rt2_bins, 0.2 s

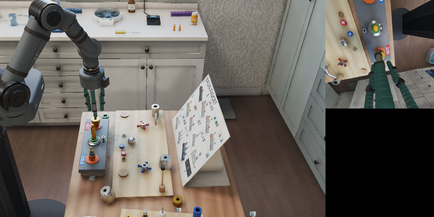R 373 78 147, 0 0 -100, -85 -53 -1, 46. Base. Camera 532 -1168 1093, 9 79 -60, 100 -8 4

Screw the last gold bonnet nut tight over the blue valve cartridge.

0 144 108 145 126 127 166 153 128 128 128
